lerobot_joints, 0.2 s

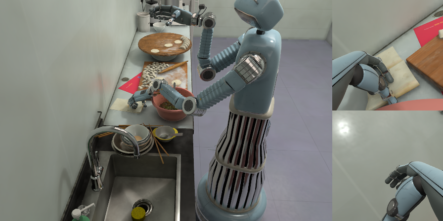R joints 52 -10 -6 137 -15 -92 76, 516 0 1360, 53 83 -18, 84 -50 19, 108, tips 16 23 126, 25 155 127, 7 155 127, -11 156 122, -28 156 103. L joints 41 11 -34 65 3 -55 56, 645 14 801, -8 -18 -98, -99 -11 10, 39, tips 16 -61 127, 25 -117 127, 7 -117 127, -11 -118 122, -27 -121 106. Torso joints 447. Camera 0 1304 1841, 28 -75 -60, -94 -35 0
{"right_j1.pos": 52.0, "right_j2.pos": -10.4, "right_j3.pos": -6.0, "right_j4.pos": 136.9, "right_j5.pos": -15.2, "right_j6.pos": -92.2, "right_j7.pos": 76.2, "right_grip.pos": 100, "right_thumb_x.pos": 16.1, "right_thumb_y.pos": 22.8, "right_thumb_z.pos": 126.3, "right_index_x.pos": 24.9, "right_index_y.pos": 155.2, "right_index_z.pos": 127.3, "right_middle_x.pos": 6.5, "right_middle_y.pos": 155.1, "right_middle_z.pos": 127.3, "right_ring_x.pos": -11.4, "right_ring_y.pos": 155.8, "right_ring_z.pos": 122.5, "right_little_x.pos": -28.0, "right_little_y.pos": 155.9, "right_little_z.pos": 103.0, "left_j1.pos": 41.2, "left_j2.pos": 10.6, "left_j3.pos": -34.1, "left_j4.pos": 64.8, "left_j5.pos": 3.2, "left_j6.pos": -55.0, "left_j7.pos": 55.9, "left_grip.pos": 36, "left_thumb_x.pos": 16.4, "left_thumb_y.pos": -61.3, "left_thumb_z.pos": 127.1, "left_index_x.pos": 24.8, "left_index_y.pos": -117.3, "left_index_z.pos": 127.2, "left_middle_x.pos": 6.7, "left_middle_y.pos": -116.6, "left_middle_z.pos": 127.2, "left_ring_x.pos": -11.2, "left_ring_y.pos": -117.9, "left_ring_z.pos": 122.0, "left_little_x.pos": -27.2, "left_little_y.pos": -121.2, "left_little_z.pos": 105.8, "t1.pos": 446.9}

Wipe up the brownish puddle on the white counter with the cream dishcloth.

{"right_j1.pos": 52.2, "right_j2.pos": -10.4, "right_j3.pos": -5.9, "right_j4.pos": 136.8, "right_j5.pos": -15.2, "right_j6.pos": -92.2, "right_j7.pos": 76.2, "right_grip.pos": 100, "right_thumb_x.pos": 16.1, "right_thumb_y.pos": 22.8, "right_thumb_z.pos": 126.3, "right_index_x.pos": 24.9, "right_index_y.pos": 155.3, "right_index_z.pos": 127.3, "right_middle_x.pos": 6.6, "right_middle_y.pos": 155.1, "right_middle_z.pos": 127.3, "right_ring_x.pos": -11.4, "right_ring_y.pos": 155.8, "right_ring_z.pos": 122.5, "right_little_x.pos": -28.0, "right_little_y.pos": 155.9, "right_little_z.pos": 103.0, "left_j1.pos": 39.3, "left_j2.pos": 15.9, "left_j3.pos": -35.8, "left_j4.pos": 68.2, "left_j5.pos": 11.4, "left_j6.pos": -50.3, "left_j7.pos": 47.5, "left_grip.pos": 38, "left_thumb_x.pos": 16.5, "left_thumb_y.pos": -61.1, "left_thumb_z.pos": 127.0, "left_index_x.pos": 24.7, "left_index_y.pos": -117.5, "left_index_z.pos": 127.2, "left_middle_x.pos": 6.7, "left_middle_y.pos": -120.5, "left_middle_z.pos": 129.2, "left_ring_x.pos": -11.2, "left_ring_y.pos": -117.8, "left_ring_z.pos": 122.8, "left_little_x.pos": -27.2, "left_little_y.pos": -121.7, "left_little_z.pos": 106.0, "t1.pos": 446.4}
